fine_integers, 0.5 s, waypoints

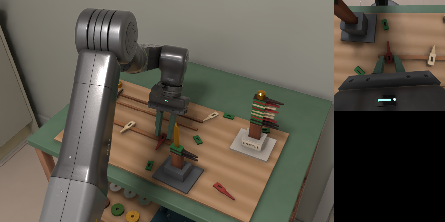R 591 -5 853, -47 4 -88, 9 100 0, 27. Base. Camera -165 -300 1655, 70 26 -66, 31 -95 -4
59105,-450,85286,-1185,-26483,-269,2717,0,0,0

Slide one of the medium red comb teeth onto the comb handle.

59067,-434,85256,-1186,-26498,-265,17,3,4,0
